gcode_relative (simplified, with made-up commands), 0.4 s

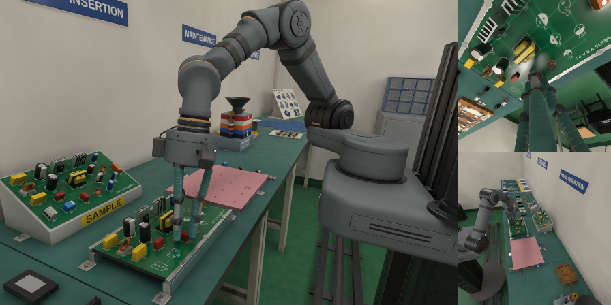R 401 282 53, 0 20 -98, -1 -98 -20, 24. Base. Camera 152 669 353, 36 -89 -28, -92 -39 5

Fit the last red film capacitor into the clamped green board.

G91 G1 X0.0 Y0.0 Z-1.7 A0.0 B0.0 C0.0 S39.1
